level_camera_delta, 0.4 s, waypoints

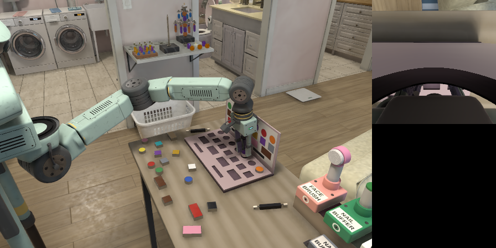R 198 601 803, 14 99 6, 39 0 -92, 26. Base. Camera 1492, -2 52 85, 100 3 0

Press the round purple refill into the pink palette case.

R500510500500500500488
